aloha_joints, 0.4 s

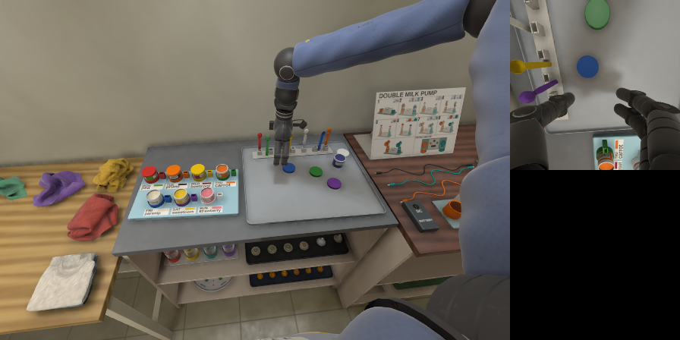R joints 111 42 -127 105 -64 10 -12, 758 -300 111, 0 1 -100, -95 31 0, 70, tips 0 -47 177, 15 46 179, -15 46 179. Torso joints 763. Base. Head -15 46. Camera 135 -28 720, 67 -18 -72, -26 -97 0
[1.941, 0.732, -2.214, 1.826, -1.123, 0.167, -0.207, 0.46, 0.000, -0.047, 0.177, 0.015, 0.046, 0.179, -0.015, 0.046, 0.179, 0.763, 0.000, 0.000, 0.000, -0.265, 0.803]

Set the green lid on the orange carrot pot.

[1.928, 0.906, -2.202, 1.843, -1.183, 0.118, -0.321, 0.47, 0.000, -0.047, 0.177, 0.015, 0.047, 0.179, -0.015, 0.046, 0.179, 0.763, 0.000, 0.000, 0.000, -0.265, 0.803]
